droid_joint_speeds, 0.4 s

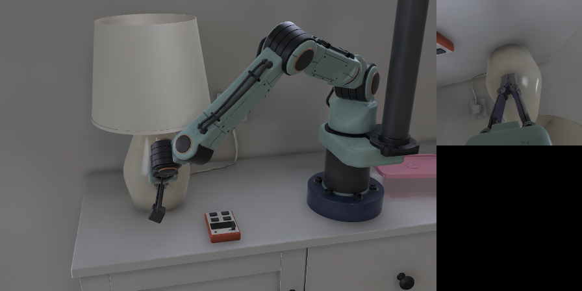R joints -42 63 -28 86 34 51 88, 418 5 98, 3 -77 -64, 100 4 0, 0. Camera 453 848 522, -17 -91 -38, -98 19 -2

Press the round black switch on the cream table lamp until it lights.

[0.03, -0.01, 0.00, 0.03, -0.01, -0.04, 0.00, 1.00]
